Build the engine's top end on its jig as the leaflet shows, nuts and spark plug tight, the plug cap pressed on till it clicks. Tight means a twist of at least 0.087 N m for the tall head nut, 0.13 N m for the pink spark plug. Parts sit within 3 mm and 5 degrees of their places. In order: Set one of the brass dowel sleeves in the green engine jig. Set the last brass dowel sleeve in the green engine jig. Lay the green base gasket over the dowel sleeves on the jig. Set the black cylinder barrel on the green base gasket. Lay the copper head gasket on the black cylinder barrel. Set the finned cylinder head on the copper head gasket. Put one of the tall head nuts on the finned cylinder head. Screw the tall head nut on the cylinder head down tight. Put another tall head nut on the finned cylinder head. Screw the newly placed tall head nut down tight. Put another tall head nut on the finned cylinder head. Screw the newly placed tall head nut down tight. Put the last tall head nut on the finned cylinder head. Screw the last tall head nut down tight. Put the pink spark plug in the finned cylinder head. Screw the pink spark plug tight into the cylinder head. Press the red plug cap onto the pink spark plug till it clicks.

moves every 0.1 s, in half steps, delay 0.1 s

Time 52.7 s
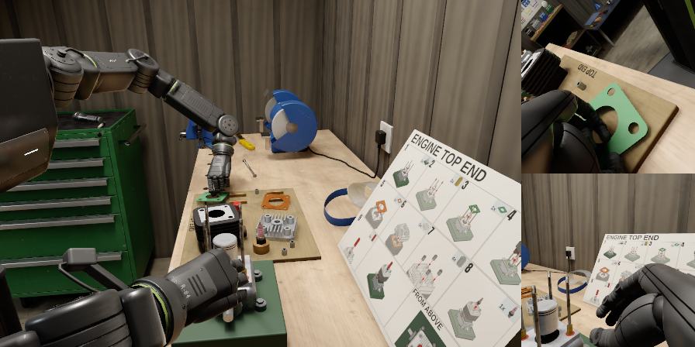C521 R480572348495563578586464535011t513527605i518551605m503551605r490552602l477553592e395556273 L461613503503600500519499598007t515476591i516449591m505463556r492466550l482467545e410523516

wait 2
L498492500
L498484500m500499499r500499499
L498474500
L497468495
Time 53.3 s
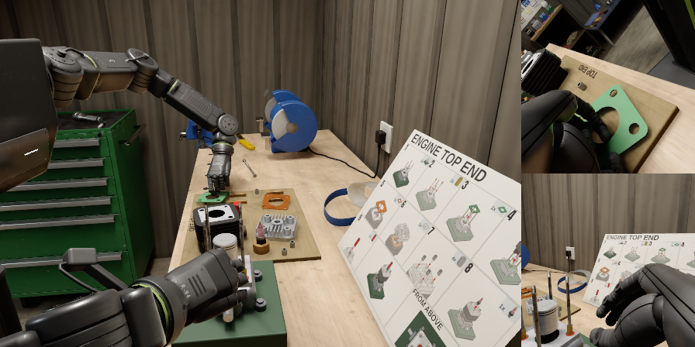C521 R480572348495563578586464535011t513527605i518551605m503551605r490552602l477553592e395556273 L461611503503600500519499598007t514475590i515449592m505463554r492466549l482466544e409523516

L501460476
L506452450500498500500
L511450425500496502500
L514450409498494502500
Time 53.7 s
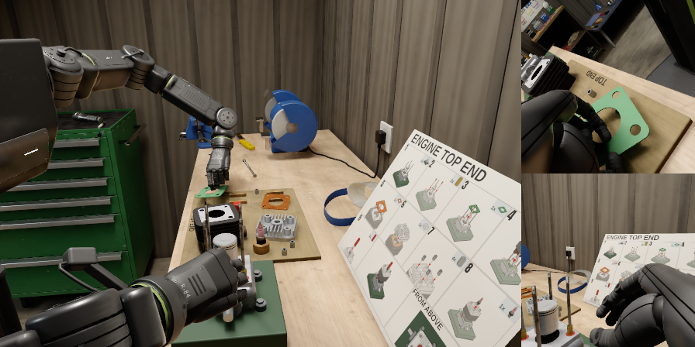C521 R480572348495563578586464535011t513527605i518551605m503551605r490552602l477553592e395556273 L462605499503600501519499598007t514475590i515449592m505462554r492465549l482466544e406520517

L514452401498492502500
L515450397498492500500
L515450397498492500500
L515450397498494500500
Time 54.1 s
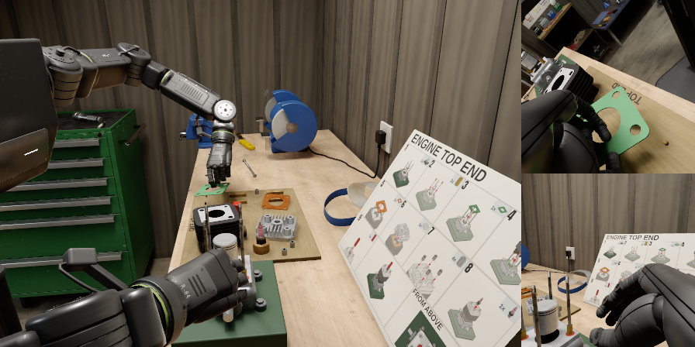C521 R480572348495563578586464535011t513527605i518551605m503551605r490552602l477553592e395556273 L464597483502600501515499599007t514475590i515449592m505462554r492465548l482466544e406519517

L515452397498494500500
L515452397498494500500
L515452397498492502500
L514452399
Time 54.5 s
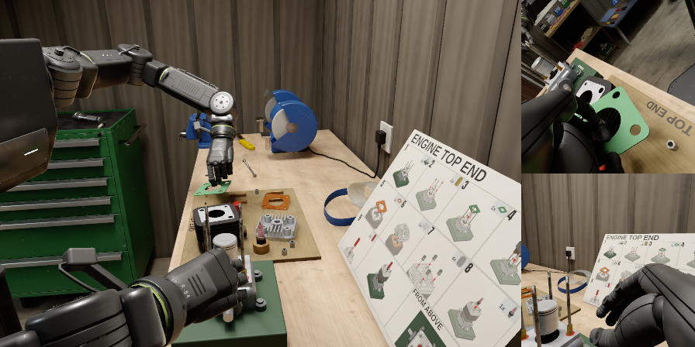C521 R480572348495563578586464535011t513527605i518551605m503551605r490552602l477553592e395556273 L467589466502600500511499599007t514475590i515449592m505462554r492465548l482466544e409520516

L515452397500492500500
L515452397500494500500
L515452397498492500500
L514452399498494500500
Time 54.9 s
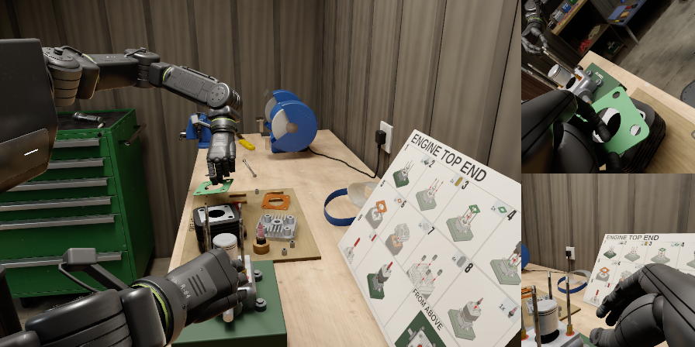C521 R480572348495563578586464535011t513527605i518551605m503551605r490552602l477553592e395556273 L470581449501600501507499600007t514475590i515449592m505462554r492465548l482466544e417523514

L514452399498492500500t502496498r500499500e565512472
L514452399
L514452399498494500500
L515452397498494500500
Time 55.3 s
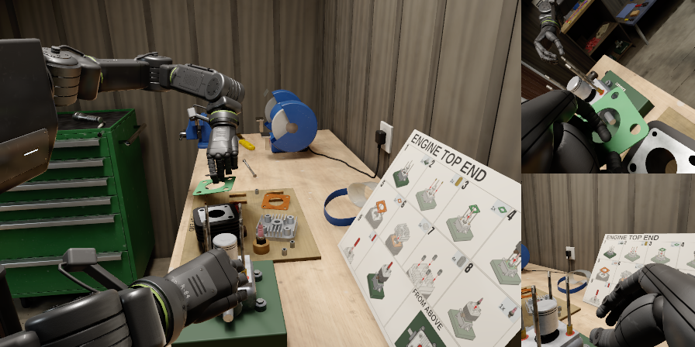C521 R480572348495563578586464535011t513527605i518551605m503551605r490552602l477553592e395556273 L473573432501600500503500600007t515475590i515449592m505462554r492465549l482466544e428525509

L515450397498492500500
L515450397500492500500
L512452398500492500500
L512452398e577490432
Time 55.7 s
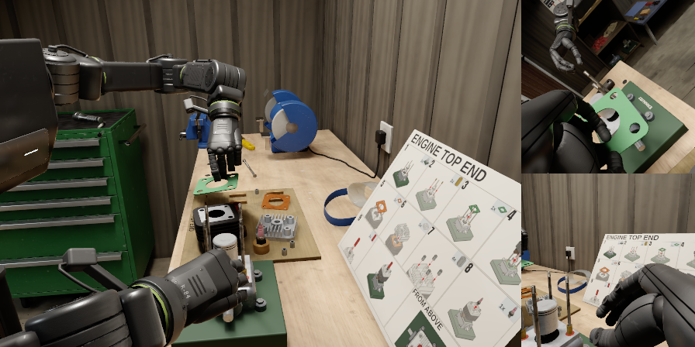C521 R480572348495563578586464535011t513527605i518551605m503551605r490552602l477553592e395556273 L476566415501600501499499600007t516475590i515449592m505462554r492465549l482466544e441526499

L514452399498494500500
L514458401498494500500
L511486413498492500500
L508518430498490500500
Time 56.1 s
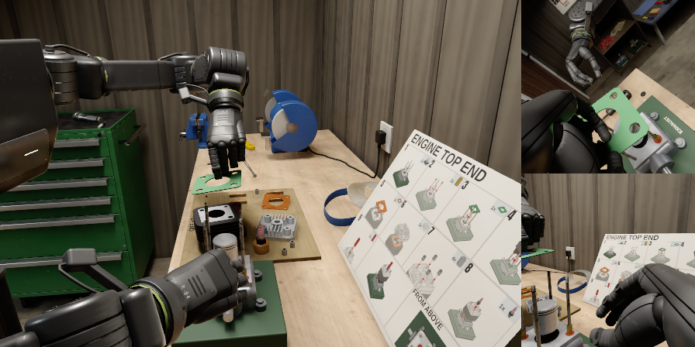C521 R480572348495563578586464535011t513527605i518551605m503551605r490552602l477553592e395556273 L479558398500600500496500600007t516475590i515449592m505462554r492465549l482466544e453524487

L504542458
L500548482498494500500
L498536498
L498518502
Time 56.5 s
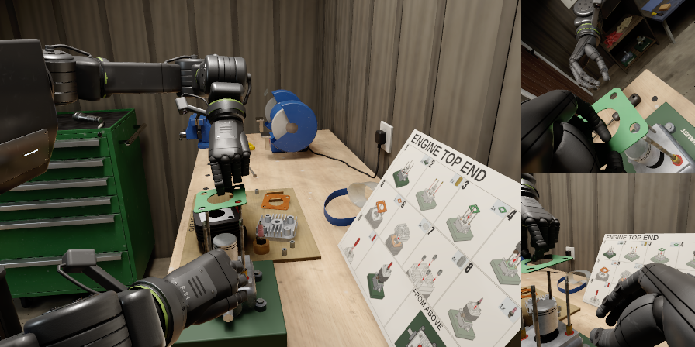C521 R480572347495563578586464535011t513527605i518551605m503551605r490552602l477553592e395556273 L480564390500600500491500600007t516475590i515449592m505462554r492465549l482466544e455527484

hold
hold
hold
hold
hold
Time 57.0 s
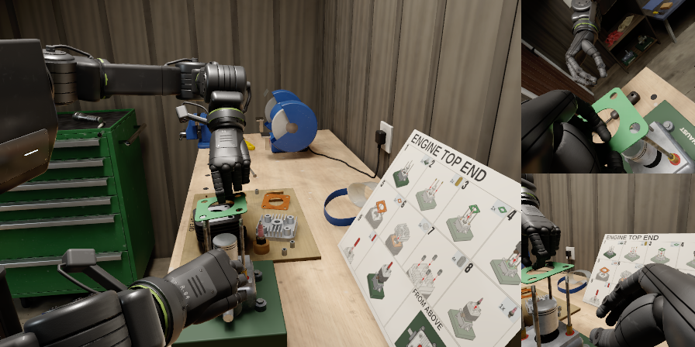C521 R480572347495563578586464535011t513527605i518551605m503551605r490552602l477553592e395556273 L480566390500600500491500600007t516475590i515449592m505462554r492465549l482466544e455528484

L497500504
hold
L497500504
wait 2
L500500502501500506500
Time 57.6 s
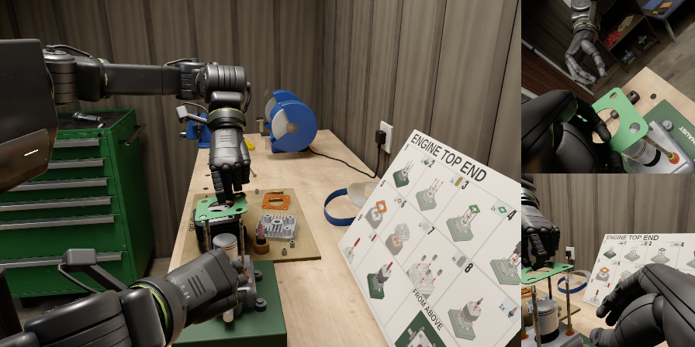C521 R480572348495563578586464535011t513527605i518551605m503551605r490552602l477553592e395556273 L480566391500600499491501600007t516475590i515449592m505462554r492465549l482466544e455528484

L502504502500502518500
L504508503499502524500
L504510503498502520500
L502512502500502510500
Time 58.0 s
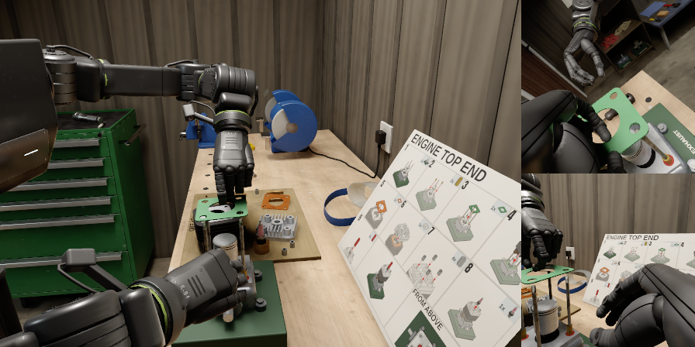C521 R480572347495563578586464535011t513527605i518551605m503551605r490552602l477553592e395556273 L480567391489599499492500600007t516475590i515449592m505462554r492465549l482466544e455529483

L498512502
L496514501
L498514500t499497499i500504498
L498514500
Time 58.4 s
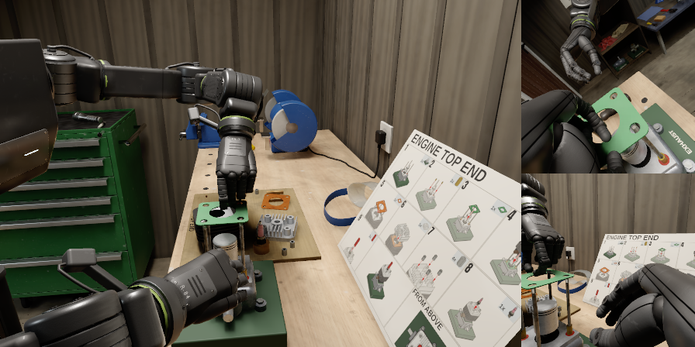C521 R480572348495563578586464535011t513527605i518551605m503551605r490552602l477553592e395556273 L480569391488599500493499600007t516475590i515449592m505462554r492465549l482466544e455530482

L500514502
L498514502
L498514502
L498514502
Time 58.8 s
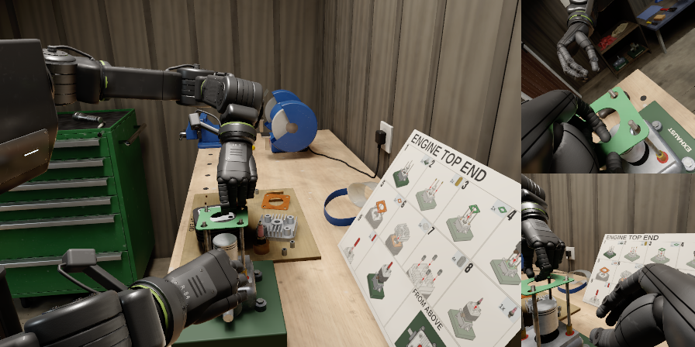C521 R480572348495563578586464535011t513527605i518551605m503551605r490552602l477553592e395556273 L480572391488599500493499600007t515475591i515449592m505462554r492465549l482466544e455531482

L498512502
L498508502
hold
hold
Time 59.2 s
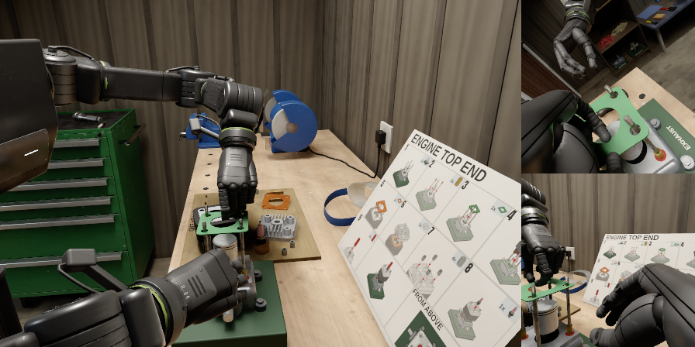C521 R480572347495563578586464535011t513527605i518551605m503551605r490552602l477553592e395556273 L480574391488599500493499600007t515475591i515449592m505462554r492464548l482466544e455532482

Lt501497498
Lt500498499i500502499
Lt500501500i500499500
hold
Lt500502500i500498500
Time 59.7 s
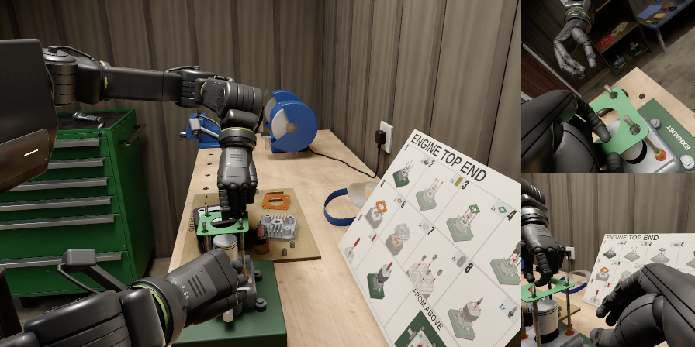C521 R480572347495563578586464535011t513527605i518551605m503551605r490552602l477553592e395556273 L480574391488599500493499600007t515476591i515449592m505462554r492464548l482466544e455532482

Lt500503500i500497500
Lt499504500i499496500
Lt499504500i499493500m500501504r500502503l500500501
Li499495500m500501506r500502504
